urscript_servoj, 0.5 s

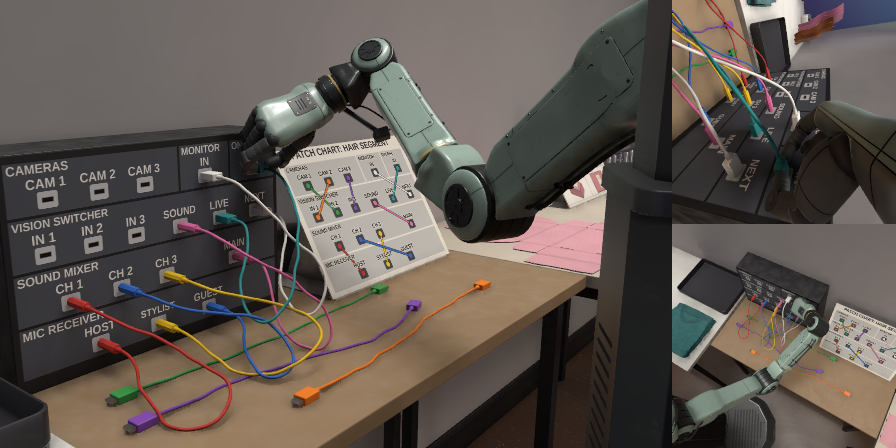R joints -37 44 83 53 -95 -107, 531 556 1036, 34 64 -69, -86 51 4, 8, tips 24 37 128, 26 74 131, 8 54 75, -13 51 67. Torso joints 580. Base. Camera -598 243 1205, 96 15 -22, 15 -99 0
servoj([-0.6374, 0.7645, 1.4570, 0.9301, -1.6585, -1.8625])
rq_move(236)
set_thumb([0.024, 0.037, 0.128])
set_index([0.026, 0.074, 0.131])
set_middle([0.008, 0.054, 0.075])
set_ring([-0.013, 0.051, 0.067])
set_torso([0.580])
set_base([0.000, 0.000, 0.0000])

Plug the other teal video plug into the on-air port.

servoj([-0.6360, 0.7592, 1.5570, 0.9207, -1.7212, -1.7572])
rq_move(221)
set_thumb([0.024, 0.031, 0.128])
set_index([0.025, 0.080, 0.131])
set_middle([0.008, 0.053, 0.078])
set_ring([-0.013, 0.050, 0.069])
set_base([0.000, 0.000, -0.0006])
